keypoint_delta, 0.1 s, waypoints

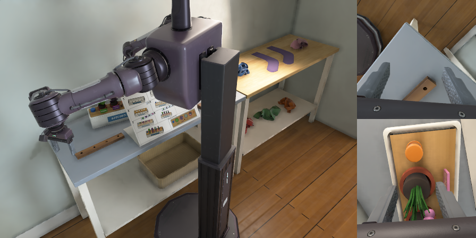R -290 866 1449, 2 100 0, 39 -1 -92, 54. L -543 828 916, 0 100 0, -96 0 29, 75. Base. Camera 985, -2 59 81, 100 4 0

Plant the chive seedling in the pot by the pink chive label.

R499483500501499500501499500 L500501500500500499500499499 B500501500
